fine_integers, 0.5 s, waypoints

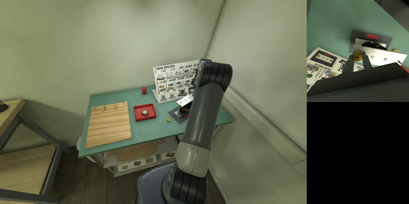R 539 -332 982, 0 1 -100, -73 68 1, 25. Base. Head -16 46. Camera 18 130 1543, 67 -19 -72, -28 -96 0
53915,-33181,98180,12587,-28783,-113,2535,0,0,0,-2789,8025

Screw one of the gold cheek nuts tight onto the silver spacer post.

53935,-33219,98095,-3573,-31169,15,1582,-4,-7,-1,-2818,8012
